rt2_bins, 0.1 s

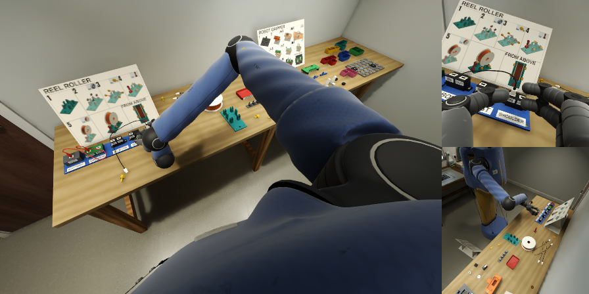R 775 0 945, 97 6 -22, 11 -97 22, 20, tips 0 -22 158, 15 21 160, -15 20 160. Base. Camera 120 -40 1559, 50 -29 -82, -50 -87 0

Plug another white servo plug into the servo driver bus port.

0 124 137 130 124 151 135 221 128 128 128 128 128 128 128 128 128 128 128 128
